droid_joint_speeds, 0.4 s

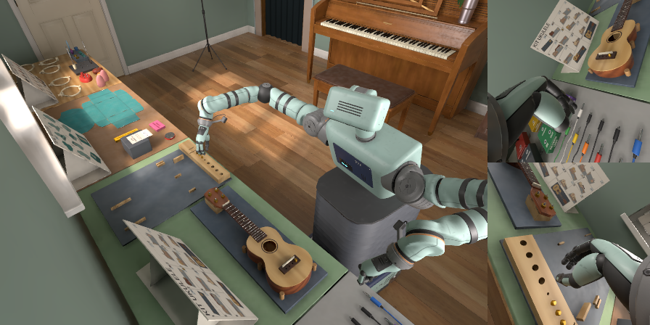R joints 27 97 -1 83 137 -74 -14, 552 -497 117, 0 1 -100, 85 52 1, 18, tips 13 24 105, 20 54 105, 5 55 105. L joints 61 131 -36 124 135 -50 17, 472 353 202, 0 0 -100, -94 35 0, 0, tips 18 -37 68, 15 -41 105, 5 -37 62. Torso joints 91. Base. Camera 920 565 1003, -35 -66 -66, -85 52 -7

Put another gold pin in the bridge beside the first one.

[0.07, -0.24, -0.07, -0.45, -0.07, -0.10, -0.30, 0.77, 0.000, 0.000, 0.000, 0.000, 0.000, 0.000, 0.000, 0.000, 0.000, 0.00, 0.00, -0.01, 0.00, 0.00, 0.00, -0.01, 1.00, 0.000, 0.000, 0.000, 0.000, 0.000, 0.000, 0.000, 0.000, 0.000, 0.000, 0.000, 0.000, 0.000]
